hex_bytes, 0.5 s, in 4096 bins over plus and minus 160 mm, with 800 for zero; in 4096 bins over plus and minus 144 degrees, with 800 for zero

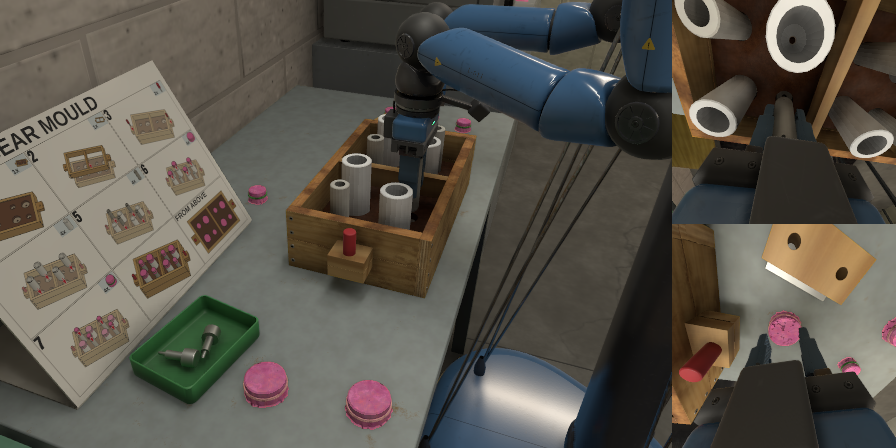R 191 504 1119, 0 100 0, -3 0 100, 42. L 120 444 784, 0 100 0, 36 0 93, 29. Base. Camera 555, 0 55 83, 100 0 0

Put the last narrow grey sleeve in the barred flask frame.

8008008008008008004F6800800800800800800B93800800800
